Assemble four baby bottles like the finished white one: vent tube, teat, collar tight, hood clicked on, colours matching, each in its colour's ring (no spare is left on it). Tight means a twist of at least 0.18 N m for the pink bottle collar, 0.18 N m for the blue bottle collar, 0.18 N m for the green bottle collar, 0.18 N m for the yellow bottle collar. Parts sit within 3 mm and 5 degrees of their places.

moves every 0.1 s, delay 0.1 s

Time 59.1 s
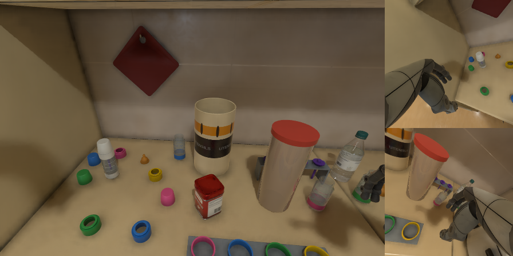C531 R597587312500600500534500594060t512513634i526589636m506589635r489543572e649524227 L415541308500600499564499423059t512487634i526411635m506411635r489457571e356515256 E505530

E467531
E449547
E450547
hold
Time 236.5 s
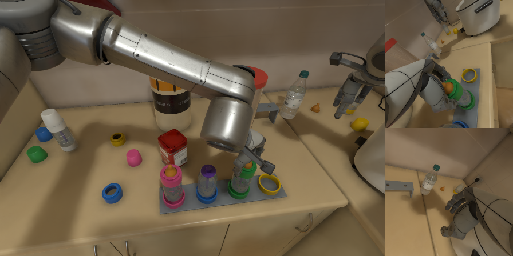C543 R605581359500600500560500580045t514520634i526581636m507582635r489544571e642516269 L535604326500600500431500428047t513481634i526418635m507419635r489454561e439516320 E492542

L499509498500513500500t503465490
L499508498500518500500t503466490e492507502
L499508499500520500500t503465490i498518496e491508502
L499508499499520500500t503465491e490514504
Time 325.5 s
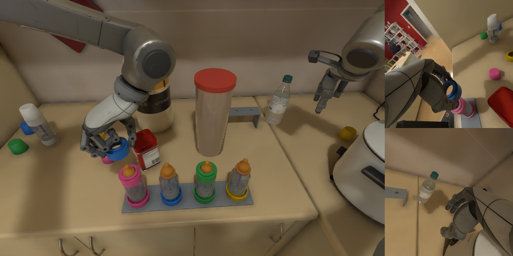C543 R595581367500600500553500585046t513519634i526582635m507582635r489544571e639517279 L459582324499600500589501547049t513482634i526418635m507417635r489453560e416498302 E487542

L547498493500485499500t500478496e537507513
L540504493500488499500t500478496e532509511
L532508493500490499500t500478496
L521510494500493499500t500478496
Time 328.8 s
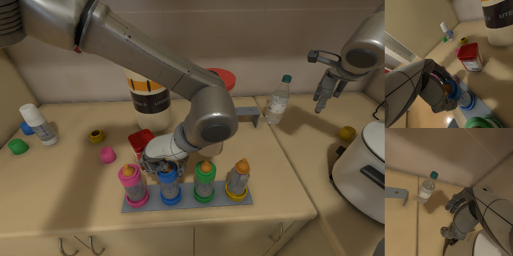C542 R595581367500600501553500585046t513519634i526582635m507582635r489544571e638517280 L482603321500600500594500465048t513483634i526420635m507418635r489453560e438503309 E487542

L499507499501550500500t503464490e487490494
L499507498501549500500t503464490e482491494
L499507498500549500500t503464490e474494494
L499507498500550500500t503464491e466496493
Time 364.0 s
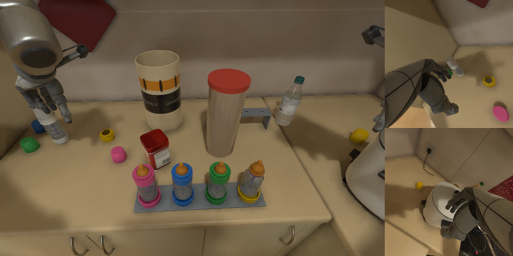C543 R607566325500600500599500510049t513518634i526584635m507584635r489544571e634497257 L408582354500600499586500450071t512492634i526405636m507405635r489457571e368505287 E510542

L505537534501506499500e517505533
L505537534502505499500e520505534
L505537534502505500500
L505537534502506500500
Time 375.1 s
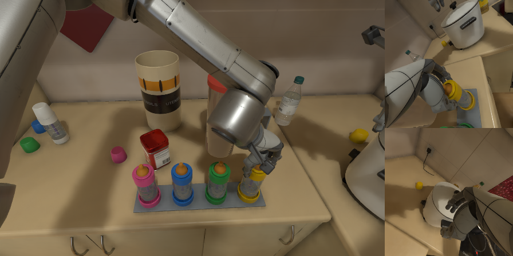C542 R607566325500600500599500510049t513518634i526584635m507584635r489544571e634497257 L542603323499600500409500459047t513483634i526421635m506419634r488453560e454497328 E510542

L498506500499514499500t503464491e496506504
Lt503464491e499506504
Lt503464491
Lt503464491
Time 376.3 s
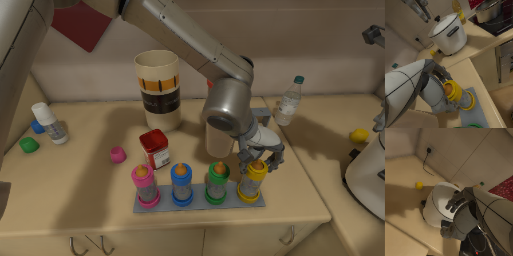C543 R607566325500600500599500510049t513518634i526584635m507584635r489544571e633496256 L542602322500600499405499468052t513486634i526418635m506417634r488453560e452497327 E510542

L499499499501459500500t499506500i499490500m500490500r500502505
L500498499502452500500t499505500r500501505
L500498500502451500500t500501500m501496501r501501506
L499499499501451500500t500499500i500499500r501501506e546500487
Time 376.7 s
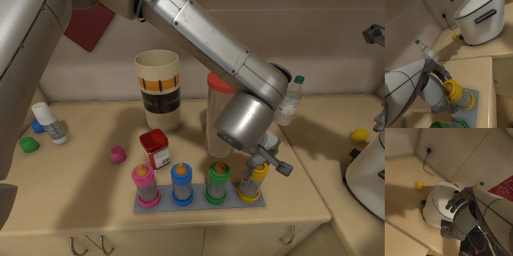C543 R607566325500600500599500510049t513518634i526584635m507584635r489544571e633496256 L541602323500600499443499418066t512491634i525409635m506408634r488454565e465497325 E510542

L499499499501451501500
L498500499501451502500t500499500r500502504
L498500499500451501500
L498500499500451501500e533514491
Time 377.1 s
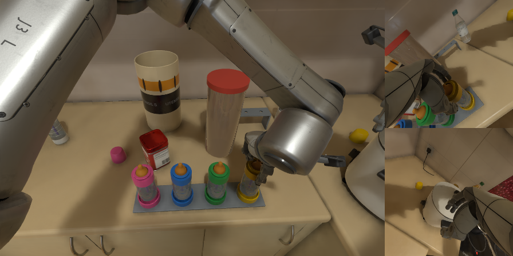C543 R606566325500600500599500510049t513518634i526584635m507584635r489544571e633496257 L541602323501600500514500401065t512490634i526409635m507409635r489456571e482500321 E510542

L498500499500451501500
L499499498500451501500
L498499498500451501500
L498500498500451501500e515518500
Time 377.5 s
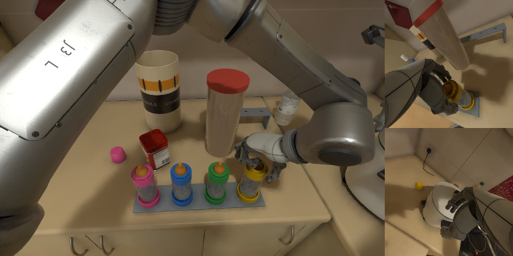C543 R606566325500600500599500510049t513518634i526584635m507584635r489544571e633496257 L541602323500600500578500437065t512490634i526409635m507409635r489457571e491507319 E510542

L498500498499451500500
L499499498500451500500
L499500499500451500500e497521511
L499500499499456499500t501496500i500504500m500504500
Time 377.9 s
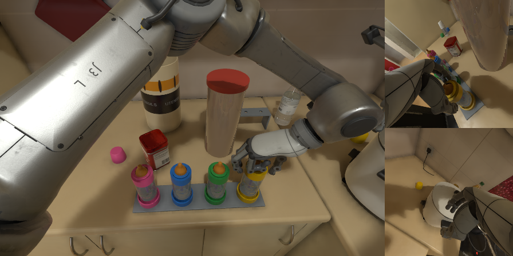C543 R606566325500600500599500510049t513518634i526584635m507584635r489544571e633496257 L541602322500600501600500507065t512490634i526409635m507409635r489457571e492514322 E510542

L499499499499464499500t501494500i500506500m500505500
L498499499499476500500m500505500
L499499499499489500500t501495501i500505501m500505500
Li500505501m500505500
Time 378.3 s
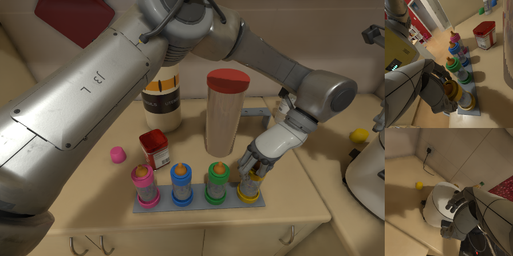C543 R606566325500600500599500510049t513518634i526584635m507584635r489544571e633496256 L541602322499600500586501551055t513485634i525414635m507414636r489457571e489518325 E510542

Lt501496500i500505500m500505500
Lt500501500i500500499m500505500
L498499499t500493499i500505499m500503499
L498500499500502499500t502479496i499511498m500508497r500499498
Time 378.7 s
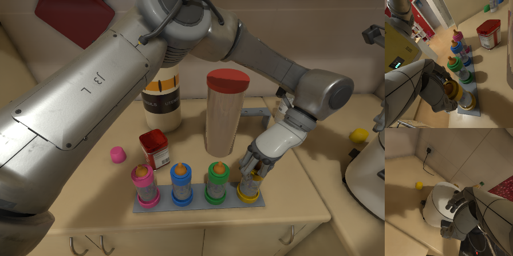C543 R606566325500600500599500510049t513518634i526584635m507584635r489544571e633496257 L541602322499600500586501552051t513485634i526417635m507418636r489457571e489518326 E510542

L499503499500505499500t503466492i498517497m499513495r500500497
L499505499501509500500t503464490i498518496m499515495r500500497
L499507499501514500500t503465490i498519496m499516495r500500497
L498507499500522500500t503465491m500516496r500500497
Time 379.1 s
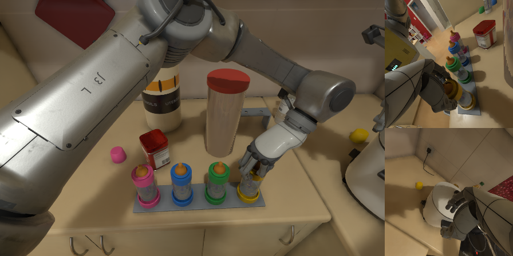C543 R606566325500600500599500510049t513518634i526584635m507584635r489544571e633496257 L541603322500600500590500543047t513482634i526418635m506419634r489457568e490518325 E510542

L498507500500531500500t503465491r500500497e512494490
L499507500500541500500t503465491r500499497e512489487
L499507500500549500500t503465491r500499497e509486488
L500507500500554500500t503465491r500499497
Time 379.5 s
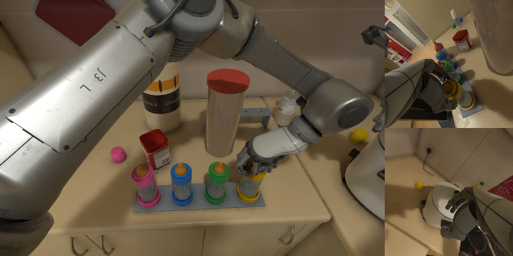C542 R606566325500600500599500510049t513518634i526584635m507584635r489544571e633496257 L541603323500600500600500492047t513482634i526419635m507419634r489456564e493511320 E510542

L500507500501555500500t503465491r500499497
L500507500501555500500t503465491
L500507500500555500500t503465491r500499499
L500507499500556500500t503465491r500499499e480484502
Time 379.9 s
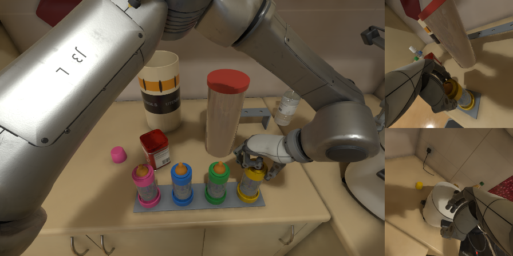C542 R606566325500600500599500510049t513518634i526584635m507584635r489544571e633497258 L541603323500600500562500421047t513482634i526419635m507419634r489455561e489502319 E510542

L500507499500556500500t503465491e474486505
L500507499500555500500t503465491e468491511
L499507499500555500500t503465491e462496515
L499507498499555500500t503465491e458501518
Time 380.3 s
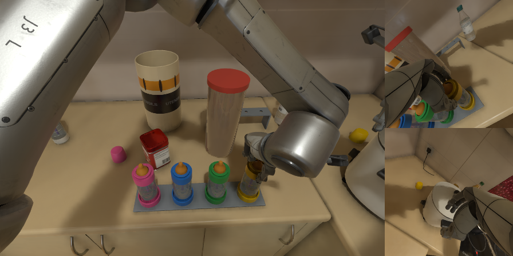C542 R607566325500600500599500510049t513518634i526584635m507584635r489544571e633497258 L542603324500600500483500402047t513482634i526419635m507419634r489454560e474495322 E510542

L499507498499555500500t503465491e456505518
L499507498499551499500t503465491e462506514
L498508497499545499500t503465491e474503507
L498508498499536500500t503465491
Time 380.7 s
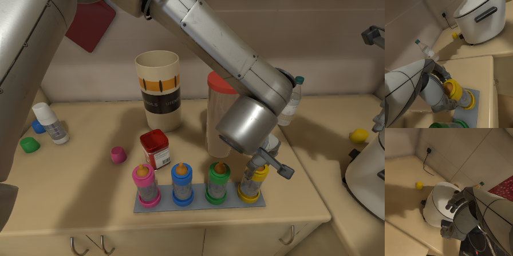C543 R607566325500600500599500510049t513518634i526584635m507584635r489544571e634497257 L542603323499600500418500443047t513482634i525419635m507419634r489454560e459494325 E510542

L498507498499526500500t503465491e496500501
L499507498499516499500t503465491e496506505
L499507499499507499500t503465491
Lt503465491
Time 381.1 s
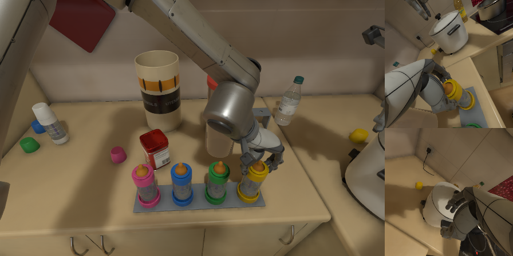C543 R607566325500600500599500510049t513518634i526584635m507584635r489544571e633497257 L542603323500600501404500473047t513483634i525419635m507419634r489454560e457493324 E510542

Lt503465491
Lt503465491
L498504498500501500500t501482497i499509499m500508498
L498500499t500499500i500500501m500501500
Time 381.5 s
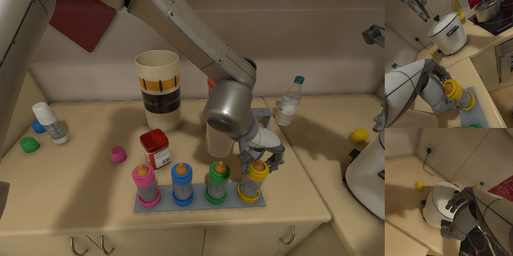C543 R607566325500600500599500510049t513518634i526584635m507584635r489544571e634497257 L542603323500600500403500474047t513483634i526419635m507419634r489454560e456493324 E510542

L499499499t500501500i500499500m500499500
L499499499
L498499498500494500500t500499500i500499500m500499500e502500500
L497499497500484500500t500500499i500499500m500499500e502504503
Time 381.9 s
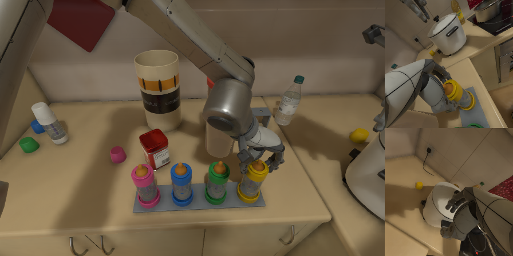C543 R607566325500600500599500510049t513518634i526584635m507584635r489544571e633496256 L542603323500600500404500473052t513485634i526417635m507418635r489454560e456492324 E510542

L498499498500474500500t499504500i500495500m500495500r500500501
L499499500500462500500t499507500i500492500m500491500r500502505
L500499500501454500500t499505500r500501506e531503495
L500499499502451500500t500502500i500497500m500496500r500501506
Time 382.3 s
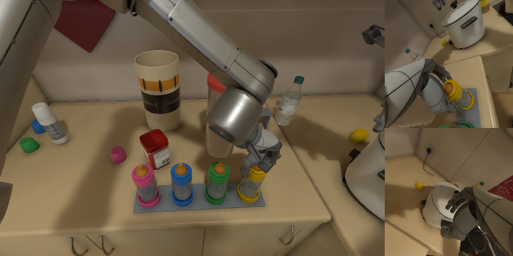C543 R607566325500600500599500510049t513518634i526584635m507584635r489544571e633496256 L541603323500600498426499433063t512490634i526410635m507411635r489455563e462494324 E510542

L500499498501451501500t500499500r500501506e545500486
L499500499501451501500
L498500499501450501500r500501503
L498500499501450501500
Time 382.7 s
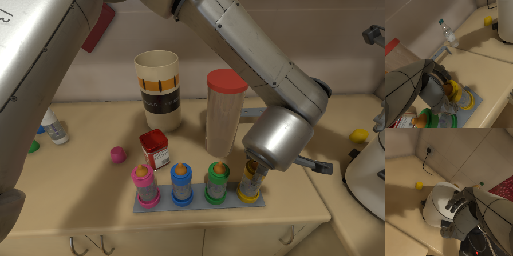C543 R606566325500600500599500510049t513518634i526584635m507584635r489544571e633496257 L541603323501600499491499400065t512490634i526409635m507409635r489456570e479496319 E510542

L498500499500451501500r500500501e533514491
L498500499500451501500
L498499498500451501500
L498500498500450501500
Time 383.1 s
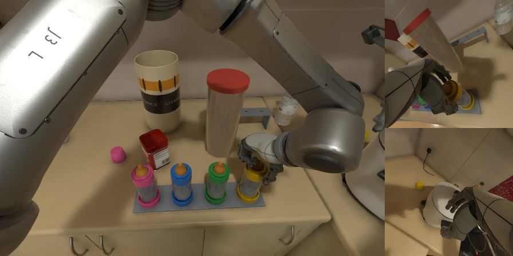C543 R606566325500600500599500510049t513518634i526584635m507584635r489544571e633496257 L541603323500600500561500421065t512490634i526409635m507409635r489456571e491502317 E510542

L499500499500450500500
L499500499500451500500
L498500498500451500500e503522509
L498500498499451500500
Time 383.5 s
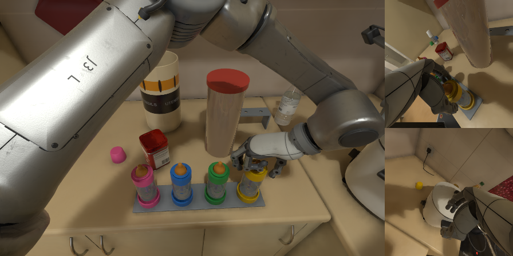C543 R606566325500600500599500510049t513518634i526584635m507584635r489544571e633496257 L541603322500600501599500484065t512490634i526409635m507409635r489456571e493511320 E510542

L499499499499453500500t500497500i500503500m500502500
L499499499500461500500t501494500i500505500m500505500
L498500499500472500500i500505500
L498500499499485499500t501495500i500505500m500504500
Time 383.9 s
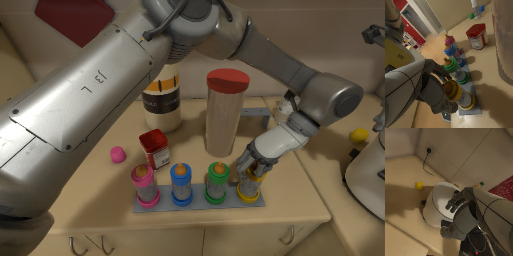C543 R606566325500600500599500510049t513518634i526584635m507584635r489544571e633496256 L541603322499600501589500546058t513486634i526413635m507412635r489456571e490517325 E510542

L499499499t501496500i500505500m500504500
Lt501496500i500505500m500504500
Lt500501500i499500500m500504500
Lt500499500i500501500m500500501
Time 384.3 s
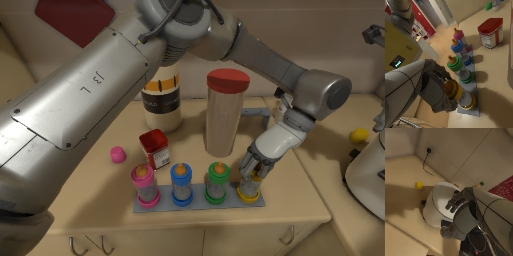C543 R606566325500600500599500510049t513518634i526584635m507584635r489544571e633496256 L541603322500600500584500554051t513484634i526417636m507416635r489456571e489518325 E510542

L498500499500501500500t501485498i499507499m500505499r500500498
L498503499500503500500t502471495i499514498m500511497r500500497
L499505499500507500500t503465491i498518496m500516495r500500497
L499507499500511500500t503466492r500500497e509501495
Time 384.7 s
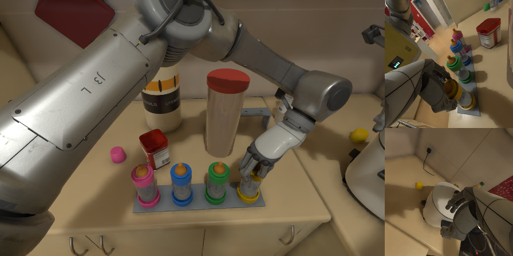C543 R606566325500600500599500510049t513518634i526584635m507584635r489544571e633496257 L541603322500600500587500549048t513482634i526417635m507417634r489456568e489518325 E510542

L498508499501517500500t503465491i498519496m500516496r500500497
L498507500501526500500t503465491r500500497
L499507500500534500500t503465491r500499497
L499507500500542500500t503465491r500499497
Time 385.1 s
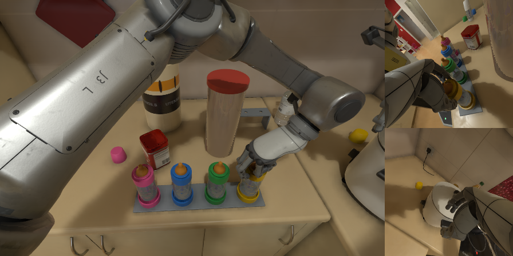C542 R606567325500600500599500510049t513518634i526584635m507584635r489544571e633497257 L541604323500600500599500514047t513482634i525418635m507418634r489456565e493514322 E510542

L499507500500548500500t503465491r500499497
L499507500500549501500t503465491r500499497e504484489
L499507500501549501500t503465491
L499507500501550500500t503465491r500499498
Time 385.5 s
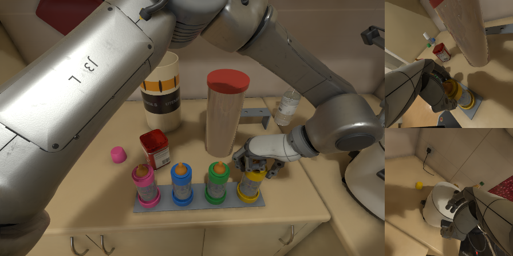C542 R606567325500600500599500510049t513518634i526584635m507584635r489544571e633497258 L541604323500600500583500445047t513482634i525418635m507418634r489455561e493506318 E510542

L500507500500550500500t503465491r500499499
L499507500500549500500t503465491
L500507500500549500500t503465491i499518497e480487503
L500507500500550500500t503465491
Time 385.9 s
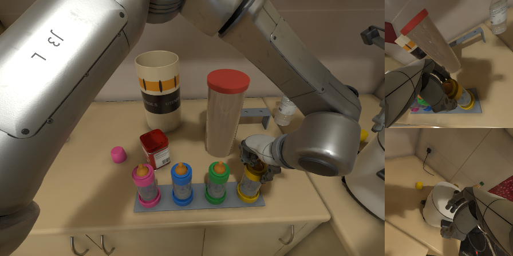C542 R606566325500600500599500510049t513518634i526584635m507584635r489544571e633497258 L541604323500600500524500403047t513482634i526418635m507418634r489454560e485498318 E510542

L499507499500550500500t503465491
L499507499500550500500t503465490
L499507499500550500500t503465490e465501515
L499507498500549500500t503465490e464502514
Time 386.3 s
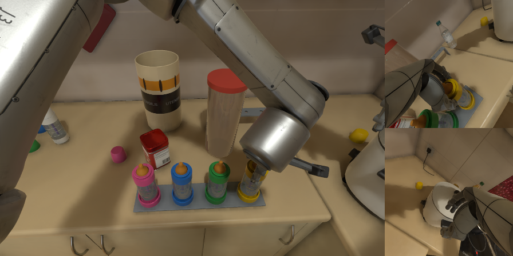C542 R607566325500600500599500510049t513518634i526584635m507584635r489544571e634497257 L542604323499600500451500413047t513482634i526419635m507418634r489454560e470494322 E510542

L499507498500547499500t503465491e467504512
L499507498499543499500t503465491
L499507497499536500500t503465491
L499507497499526500500t503465491
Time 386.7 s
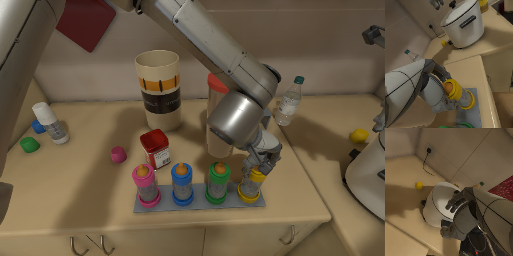C543 R607566325500600500599500510049t513518634i526584635m507584635r489544571e634497257 L542604323499600501409500459047t513482634i526419635m507418634r489454560e460491323 E510542

L499507498499517499500t503465491e506497497
L499507499499509499500t503465491e503504502
Lt503465491
Lt503465491
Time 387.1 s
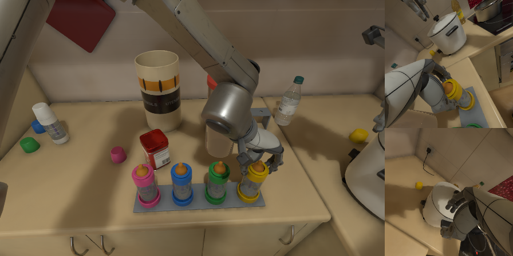C542 R607566325500600500599500510049t513518634i526584635m507584635r489544571e633497257 L542604323500600500403500474047t513482634i526419635m507418634r489454560e461489321 E510542

Lt503465491
L499507499500500500500t503465491
L499505499t501480497i499510499m499508499
L498501498t500498500i500501500m500501500e498504504
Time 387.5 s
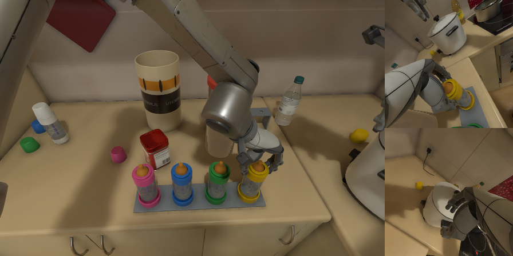C543 R607566325500600500599500510049t513518634i526584635m507584635r489544571e634497257 L542604323500600500403500474048t513482634i526418635m507418634r489454560e461489321 E510542

L499498498t500501500i500499500m501500500e494505505
L499499499m500499500e493507507
L498499498500495500500t500500499i500499500e495507506
L497499498500486500500i500499500m500499500e495509508
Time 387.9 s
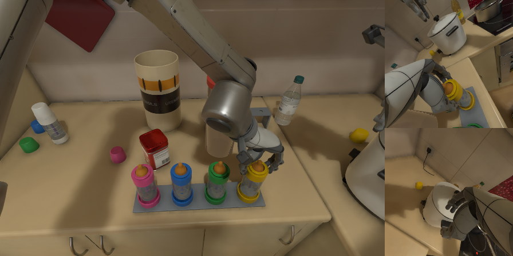C543 R606566325500600500599500510049t513518634i526584635m507584635r489544571e633496256 L541603322500600500404500471052t513485634i527417635m507417635r489454560e458490322 E510542

L499499498500477500500t499503500i500496500m500496500
L500499499500465500500t499507500i499493500m500491500r500502505
L500499499501455500500t499506501e526505498
L500499499501451500500t500502500m500496500r500501506
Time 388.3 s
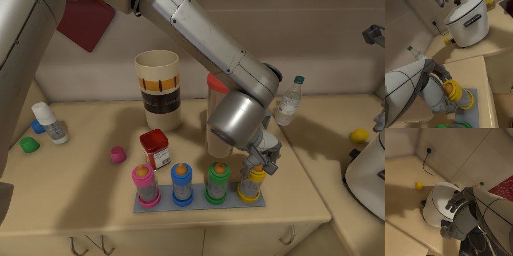C543 R607566325500600500599500510049t513518634i526584635m507584635r489544571e634496256 L542603322500600499430499429065t512490633i526410635m507409635r489455564e462494324 E510542

L499499499501451501500r500501506e544500486
L498499499501451501500i500499500r500501506
L498500499501450501500t500499500
L498500498501450501500
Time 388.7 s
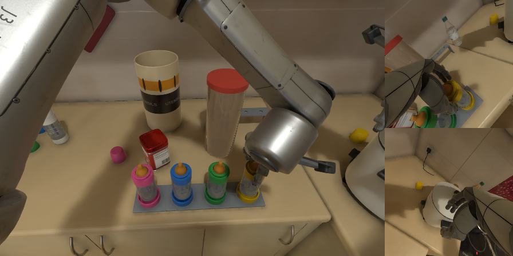C543 R606566325500600500599500510049t513518634i526584635m507584635r489544571e633496257 L541603323501600500498500400065t512490633i526409635m507408635r489457571e479495319 E510542

L498500498500451501500e535513490
L499500499500450501500
L499500499500450501500
L498500498500451501500
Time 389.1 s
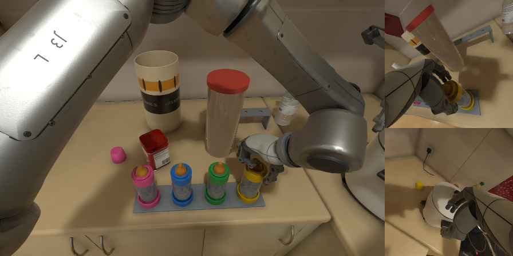C543 R606566325500600500599500510049t513518634i526584635m507584635r489544571e633496257 L541603323500600500567500426064t512489633i526409635m507408635r489457571e491502316 E510542

L498500498500451500500
L499500499500450500500
L499500499499450500500e504523509
L498500499499451500500
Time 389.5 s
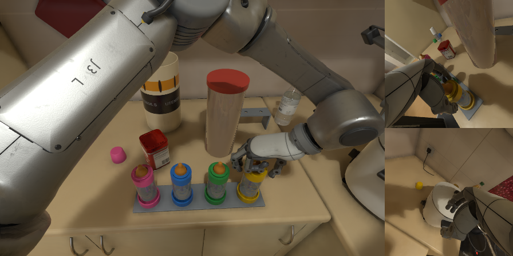C543 R606566325500600500599500510049t513518634i526584635m507584635r489544571e633496257 L541603322500600501600500492064t512489633i526409635m507408635r489457571e494511319 E510542

L499500498500453500500t500498501i500502500m500501501
L499499498500459500500t501494501i500505500m500505501
L499499499499469499500i500505500
L499499500499483499500i500505500m500505500
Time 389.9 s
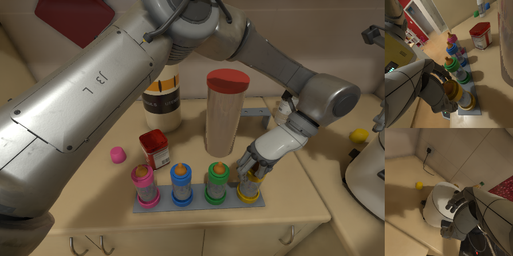C543 R606566325500600500599500510049t513518634i526584635m507584635r489544571e633496256 L541603322499600500586500551056t513485634i526413635m507412636r489457571e490517325 E510542

Lt501497500i500505500m500506500
Lt501497500i500505500m500506500
L499500498t500501500i500501500m500506500
Lt500493499i500503500m500503499
